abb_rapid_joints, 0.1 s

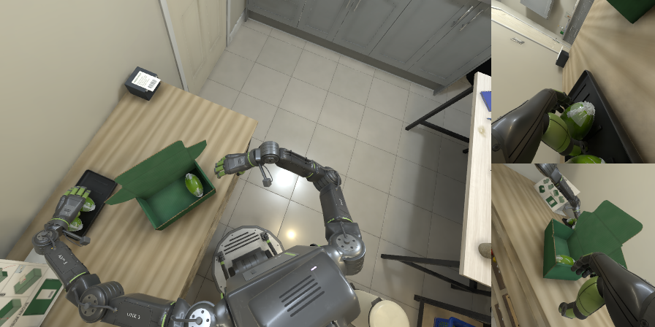R joints 50 30 -45 109 75 -71 -17, 448 -14 984, 6 20 -98, 25 95 21, 66, tips 15 6 124, 21 87 125, 4 88 126, -12 88 122, -28 90 109. L joints 59 58 -60 33 -47 50 75, 595 581 883, 43 15 -89, -70 68 -22, 74, tips 15 -2 124, 21 -91 126, 4 -91 125, -13 -91 121, -27 -93 107. Torso joints 434. Base. Camera 220 95 1885, 26 -20 -94, -40 -91 9
T_ROB_R: MoveAbsJ [50.1,30.4,-44.6,108.5,75.5,-71.4,-17.0], vmax, fine, tool0;
T_ROB_R: g_MoveTo 66.0;
T_ROB_R: Set_thumb [14.6,6.2,124.2];
T_ROB_R: Set_index [21.1,87.1,125.2];
T_ROB_R: Set_middle [4.2,87.5,125.8];
T_ROB_R: Set_ring [-12.3,87.9,121.8];
T_ROB_R: Set_little [-27.7,89.8,109.1];
T_ROB_L: MoveAbsJ [58.9,58.0,-60.5,32.7,-47.0,49.7,75.5], vmax, fine, tool0;
T_ROB_L: g_MoveTo 73.6;
T_ROB_L: Set_thumb [15.1,-2.5,124.4];
T_ROB_L: Set_index [20.9,-91.1,125.8];
T_ROB_L: Set_middle [4.2,-91.1,125.4];
T_ROB_L: Set_ring [-12.9,-91.4,121.3];
T_ROB_L: Set_little [-27.2,-93.1,107.4];
Set_torso [434.0];
Set_base [0.0,0.0,0.0];

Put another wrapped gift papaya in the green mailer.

T_ROB_R: g_MoveTo 66.4;
T_ROB_R: Set_thumb [14.7,5.5,124.4];
T_ROB_R: Set_index [20.7,87.1,125.4];
T_ROB_R: Set_middle [4.2,87.3,125.8];
T_ROB_R: Set_ring [-12.2,88.0,121.8];
T_ROB_R: Set_little [-28.0,89.5,109.0];
T_ROB_L: MoveAbsJ [59.0,58.0,-60.5,32.8,-47.0,49.7,75.6], vmax, fine, tool0;
T_ROB_L: g_MoveTo 67.7;
T_ROB_L: Set_thumb [15.1,-7.5,124.4];
T_ROB_L: Set_index [20.9,-88.1,125.9];
T_ROB_L: Set_middle [4.2,-86.1,125.4];
T_ROB_L: Set_ring [-12.9,-85.4,121.3];
T_ROB_L: Set_little [-27.2,-83.1,109.4];
Set_base [-0.1,0.1,0.0];
